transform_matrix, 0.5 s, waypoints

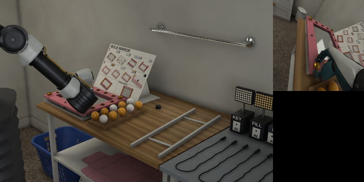R 418 -439 57, -1 -1 -100, 100 -3 -1, 35, tips 15 22 124, 24 70 125, 6 72 125, -10 40 66, -21 39 59. Base. Camera -1367 -334 779, 92 -20 -34, -21 -98 -1
matrix: 0.027 1.000 -0.011 0.418 1.000 -0.027 -0.013 -0.439 -0.013 -0.011 -1.000 0.057; gripper: 0.035; thumb: 0.015 0.022 0.124; index: 0.024 0.070 0.125; middle: 0.006 0.072 0.125; ring: -0.010 0.040 0.066; little: -0.021 0.039 0.059
base: 0.000 0.000 0.000

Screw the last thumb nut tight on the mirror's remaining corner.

matrix: -0.167 0.986 0.003 0.419 0.986 0.167 -0.003 -0.439 -0.003 0.002 -1.000 0.058; gripper: 0.036; index: 0.024 0.071 0.126; little: -0.021 0.040 0.059
base: 0.000 0.000 -0.001
